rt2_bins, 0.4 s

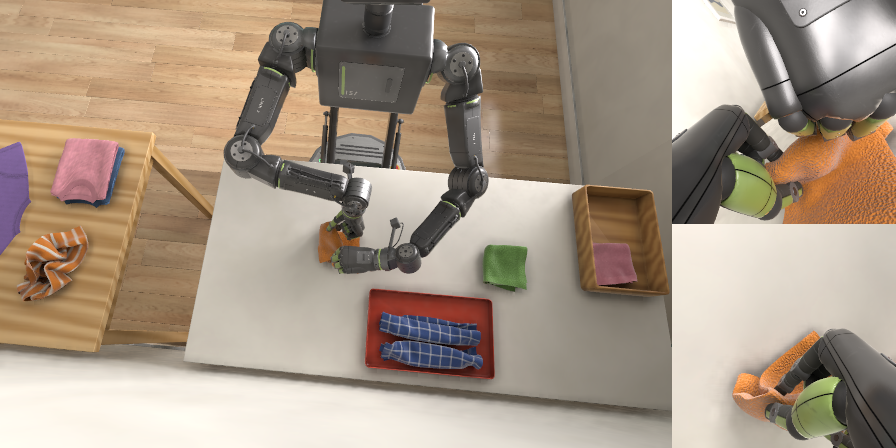R 444 -54 58, 30 -64 -71, -8 72 -69, 1, tips 15 33 125, 16 53 126, 7 45 62, -10 43 56, -22 42 51. L 529 -40 43, 4 -55 -84, -8 83 -55, 2, tips 15 -31 125, 17 -52 126, 6 -45 63, -10 -43 56, -22 -42 51. Base. Camera 750 -16 1125, -29 -3 -96, -12 99 0

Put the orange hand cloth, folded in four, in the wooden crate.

0 128 128 127 137 129 128 255 128 128 128 128 128 128 128 128 128 128 128 128 128 128 128 128 128 128 136 130 128 255 128 128 128 128 128 128 128 128 128 128 128 128 128 128 128 128 128 128
